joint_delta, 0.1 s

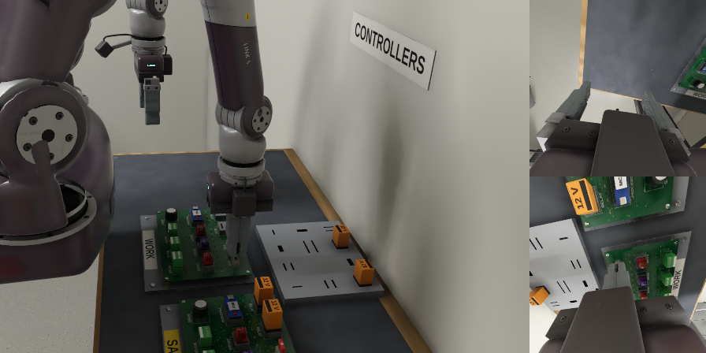R joints -28 21 38 106 -1 15 123, 334 -43 54, -1 -1 -100, -100 8 1, 4. L joints 42 1 30 127 -1 22 -41, 245 357 146, 0 0 -100, 0 -100 0, 94. Torso joints 712. Base. Camera 126 -764 540, 29 85 -43, 95 -29 7

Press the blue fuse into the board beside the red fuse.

R501501501500500499500496 B500500500
